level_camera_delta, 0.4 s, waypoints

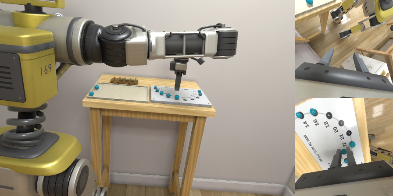R 163 301 899, 0 100 0, -9 0 -100, 17. L -410 253 952, 5 88 -47, -68 -32 -67, 60. Base. Camera 358, 3 38 93, 100 -9 0

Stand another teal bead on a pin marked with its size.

R592508508500500500496 L500500500 B500500500
